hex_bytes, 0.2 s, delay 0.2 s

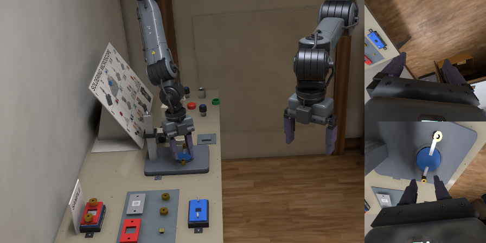R -93 963 1475, 7 98 -19, 93 1 37, 43. L 243 713 1094, 0 100 0, 80 0 -60, 94. Base. Camera 1027, -5 49 87, 100 10 0

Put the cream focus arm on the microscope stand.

9E68AE6E17AF86C52D64E800800800800800800000800800800
